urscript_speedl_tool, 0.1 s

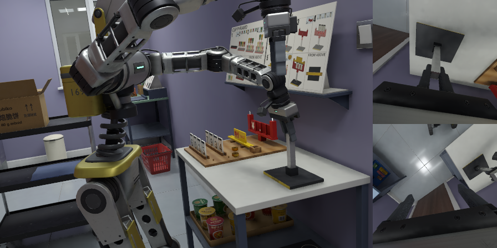R 211 58 805, 0 100 0, 16 0 99, 110. L 323 315 1116, 25 97 7, -29 0 96, 19. Base. Camera 465, -2 20 98, 99 11 0

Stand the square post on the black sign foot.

speedl(in_tool([0.000, 0.000, 0.000, 0.00, 0.00, 0.00]), a=5) # right
rq_move(0) # right
speedl(in_tool([0.001, 0.000, 0.005, 0.00, 0.00, 0.00]), a=5) # left
rq_move(255) # left
set_base([0.000, 0.000, 0.00])
